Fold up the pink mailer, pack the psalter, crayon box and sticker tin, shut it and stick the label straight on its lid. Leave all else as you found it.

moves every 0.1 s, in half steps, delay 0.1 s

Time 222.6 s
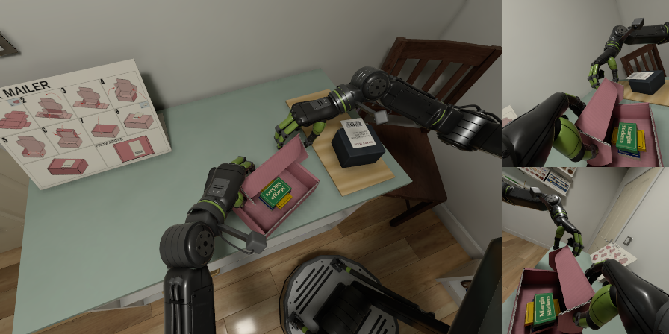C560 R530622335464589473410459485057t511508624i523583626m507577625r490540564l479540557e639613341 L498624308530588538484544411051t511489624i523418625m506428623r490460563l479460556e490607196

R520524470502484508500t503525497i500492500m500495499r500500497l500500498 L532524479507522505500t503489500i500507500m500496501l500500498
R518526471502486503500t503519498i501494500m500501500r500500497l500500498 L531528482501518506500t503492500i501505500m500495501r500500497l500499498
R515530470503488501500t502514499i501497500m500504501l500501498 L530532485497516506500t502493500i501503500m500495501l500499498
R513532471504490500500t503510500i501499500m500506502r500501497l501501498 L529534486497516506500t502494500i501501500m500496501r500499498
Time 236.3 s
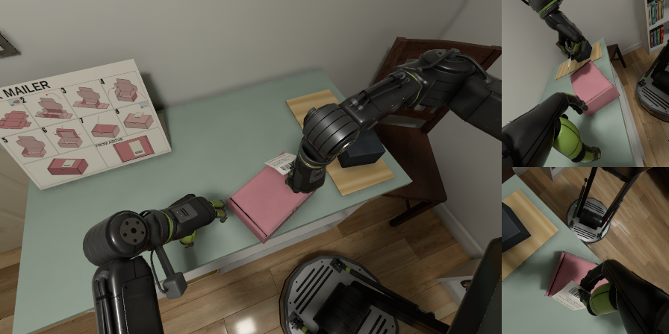C560 R527624319461572557541569441000t516545621i523554624m507554624r489543556l478542551e593576345 L474632284500600500429500429073t515497625i524409626m507409625r490460566l478461560e483593202

R490514487504464502500t504521489i497485493m498487492
hold
hold
hold
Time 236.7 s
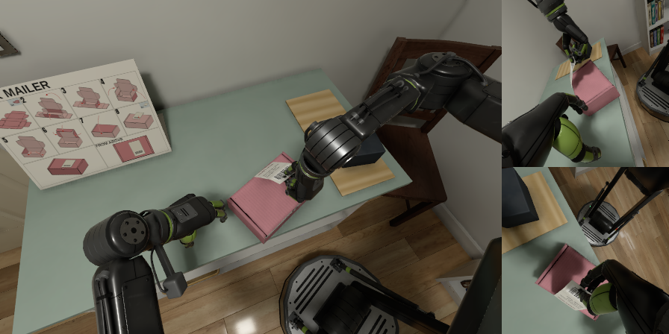C560 R525626317452571552549571449000t516544621i523554624m503553623r489543556l478542551e593577345 L474632285500600500429500429073t515497625i524409626m507409625r490460566l478461560e483593202

Rt503522489m502489494
hold
R505498501 L504496500
hold
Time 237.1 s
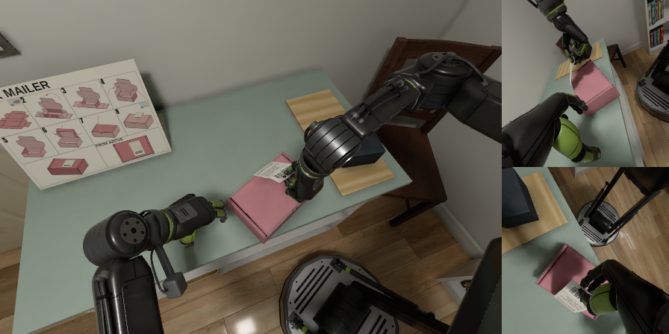C560 R525626317452571552549571449000t516544621i523554624m502552623r489543556l478542551e593577345 L474632285500600500429500429073t515497625i524409626m507409625r490460566l478461560e483593202

hold
hold
R506510499503498498500 L514500513496500505500
R507522496508494493500t502522489i497484492 L526502524492500509500
R509526495508492491500 L531500530492502509500
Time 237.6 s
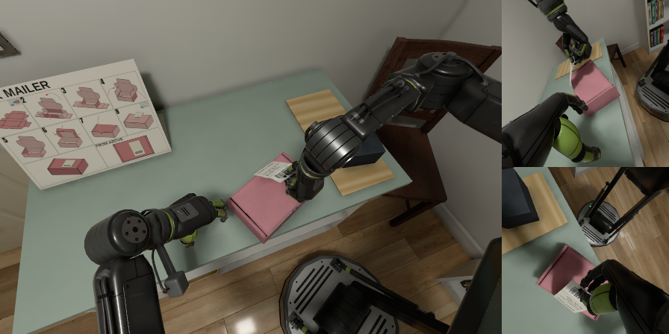C560 R526627317452571552551571451000t516544621i523554624m502552623r489543556l478542551e593578344 L476632286498600498429497429073t515497625i524409626m507409625r490460566l478461560e483593205

R510526494508494491500 L529500530492502509500
R513528490504496495500 L528502528492500509500
R515530486498498497500 L528502528492500509500
R518532487494500494500 L529500527492500509500
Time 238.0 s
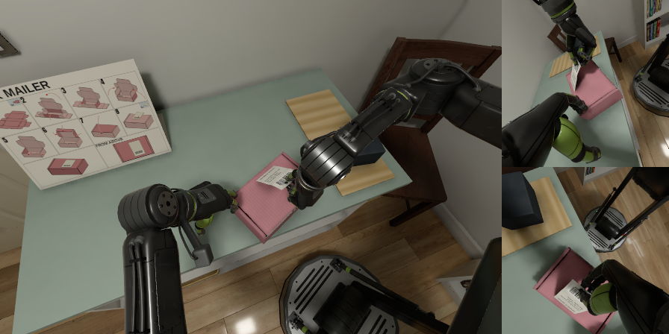C560 R527634315454571553557570456000t515544621i521554624m502552623r489543556l478542551e591581343 L481633292491599491429487430073t515497625i524409626m507409625r490460566l478461560e483592212

R515532489492500491500 L530502529492500509500
R511530491490500490500t501521490i498483492 L529502530492502509500
R508526493487500489500 L527502526492502509500
R505514497 L518500515
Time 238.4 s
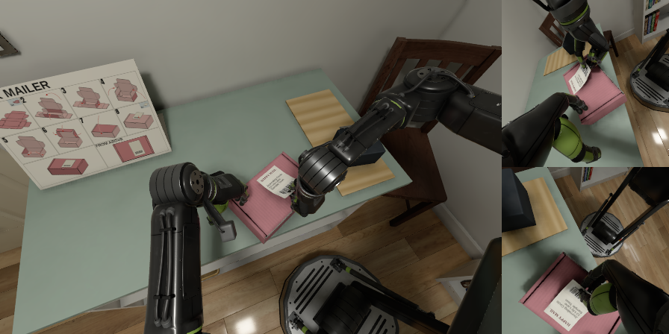C560 R530641313459578548561562451000t513544621i518554624m502552623r489543556l478542551e592585342 L486634299484597485430478432073t515497625i524409626m507409625r490460566l478461560e485591220

L507498505
R502498499500500500500
hold
L504498502
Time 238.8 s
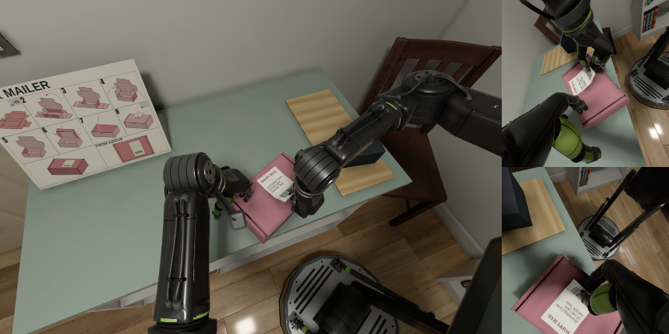C560 R530643313461580546563560450000t513544622i517554624m502552623r489543556l478542551e592585342 L488634300482597484430476433073t515497625i524409626m507409625r490460566l478461560e485591221

R504498500500498500500 L521504525498508501500
R505498501500496500500 L540510549496518500500
R505498504500496500500 L550510561495522499500
R505498504500496500500 L550512561496522500500
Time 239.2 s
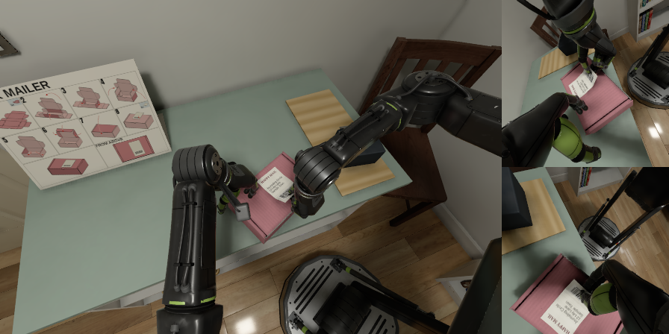C560 R531643313461580546563560451000t513544622i517554624m502552623r489543556l478542551e592585342 L492636305481597483426475438073t515497625i524409626m507409625r490460566l478461560e487591228

L549512560497522499500
Rt502522489 L547512556497520499500
L538518545497518499500
L527524531500512500500
